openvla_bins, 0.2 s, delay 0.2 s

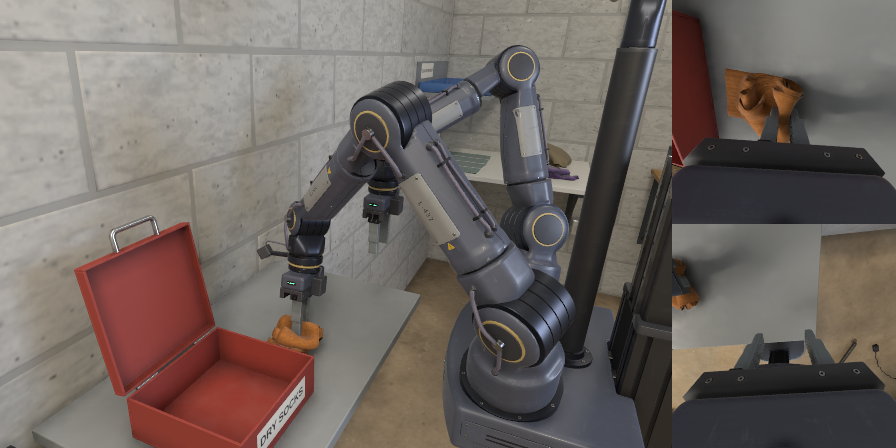R 97 42 1053, -3 93 35, 41 -31 86, 59. L -75 209 945, -10 98 17, 34 -13 93, 14. Base. Camera 1355, 3 -94 -35

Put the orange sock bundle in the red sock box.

128 128 128 128 128 128 136 128 102 115 136 129 124 15 128 128 128
